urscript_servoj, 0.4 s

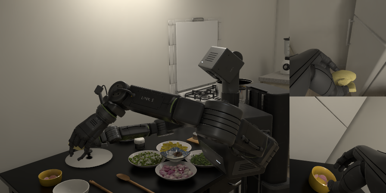R joints 25 61 -26 100 15 -40 64, 624 -404 130, 57 2 -82, 79 -30 54, 27, tips 13 22 104, 18 60 105, 3 62 105, -10 62 102, -23 65 92. L joints 128 35 -107 93 82 -66 117, 618 103 387, 34 -54 -77, -76 -64 11, 17, tips 12 -18 105, 12 -60 105, 5 -36 60, -8 -34 54, -18 -33 48. Torso joints 632. Base. Camera 632 1018 728, -24 -94 -23, -97 25 -4
servoj([0.4411, 1.0663, -0.4493, 1.7514, 0.2697, -0.7026, 1.1233]) # right
rq_move(170) # right
set_thumb([0.013, 0.022, 0.104]) # right
set_index([0.018, 0.060, 0.105]) # right
set_middle([0.003, 0.062, 0.105]) # right
set_ring([-0.010, 0.062, 0.102]) # right
set_little([-0.023, 0.065, 0.092]) # right
servoj([2.2353, 0.6153, -1.8709, 1.6267, 1.4343, -1.1514, 2.0382]) # left
rq_move(201) # left
set_thumb([0.012, -0.018, 0.105]) # left
set_index([0.012, -0.060, 0.105]) # left
set_middle([0.005, -0.036, 0.060]) # left
set_ring([-0.008, -0.034, 0.054]) # left
set_little([-0.018, -0.033, 0.048]) # left
set_torso([0.632])
set_base([0.000, 0.000, 0.0000])

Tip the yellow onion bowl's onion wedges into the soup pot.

servoj([0.5619, 0.9681, -0.5441, 1.5940, 0.1584, -0.6686, 0.9652]) # right
rq_move(159) # right
set_thumb([0.013, 0.018, 0.104]) # right
set_index([0.018, 0.061, 0.105]) # right
set_middle([0.003, 0.061, 0.105]) # right
set_ring([-0.010, 0.061, 0.102]) # right
set_little([-0.023, 0.063, 0.092]) # right
servoj([2.2363, 0.6168, -1.8702, 1.6287, 1.4354, -1.1517, 2.0379]) # left
rq_move(213) # left
set_thumb([0.013, -0.020, 0.104]) # left
set_index([0.013, -0.058, 0.105]) # left
set_ring([-0.009, -0.034, 0.053]) # left
set_little([-0.018, -0.034, 0.048]) # left
set_base([0.000, 0.000, 0.0004])
